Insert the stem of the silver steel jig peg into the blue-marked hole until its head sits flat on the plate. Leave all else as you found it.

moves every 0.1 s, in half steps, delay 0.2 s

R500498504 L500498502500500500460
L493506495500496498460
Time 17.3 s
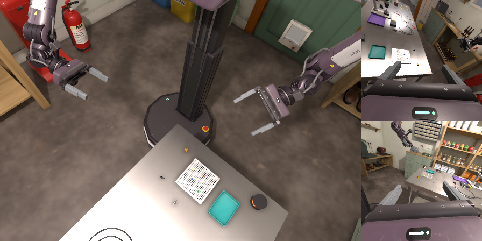C561 R448656366589516457463469412110e417587455 L570648339416542465449466579110e627547347

L482518480501492494460
L464534459503486488500
L449548442504480480500
L437558441506476475460
L425558452508474475460
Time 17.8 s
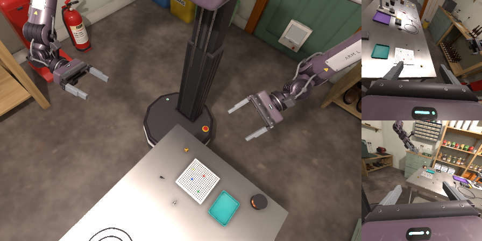C561 R448656367589516457463470412110e416587455 L565654331422548459441468574089e627548347

L419558465506474475460
L417560475506474475469
L418564481508472475500
L418566483508470473500
L420566481506472473500
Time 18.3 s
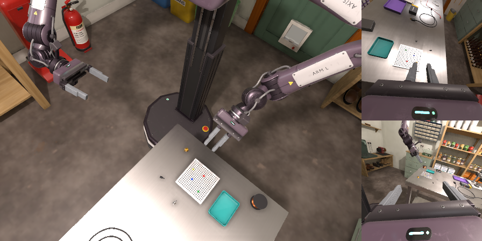C561 R448656367589516457463470412110e416587455 L543671320447566447419480555022e625563345

L423564475506472473500
L435552474506476477500
L454534480505482484500
L477518490503490490500
L494506501502496496500
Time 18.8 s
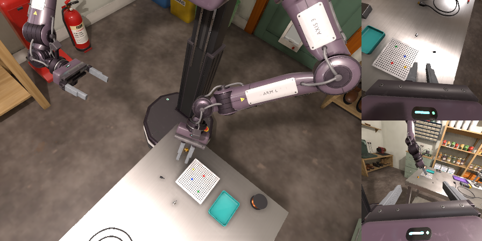C561 R447656366589516457463470412110e416587455 L523688313477578441406498533022e609590341

hold
R502498502
hold
hold
L486508481510500497500
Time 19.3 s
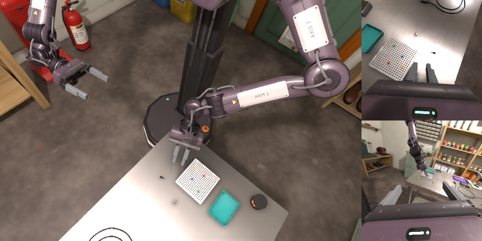C561 R448656367589516457463469412110e416587455 L521690312482579441405500530022e605595341

L475516464522500494500e474522498
L474518456527498492500
L476514460525498492500
L486508481516500495500
hold
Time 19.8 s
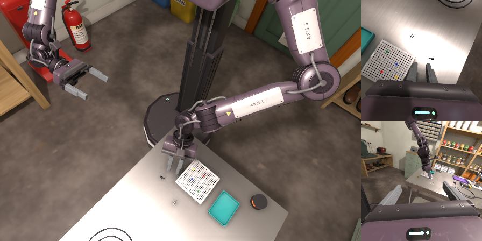C561 R448656366589516457463470412110e416587455 L516693304486587454404500529022e601599341

L502498504502500500500
hold
hold
hold
hold
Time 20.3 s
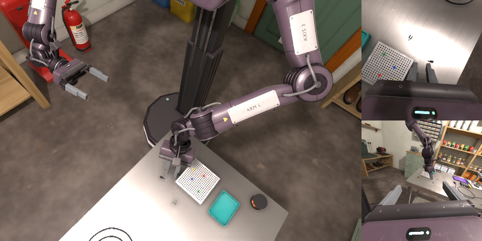C561 R448656367589516457463469412110e416587455 L515694303487590458404500529022e597601341

L503498486
L506498473
L506498479
hold
hold
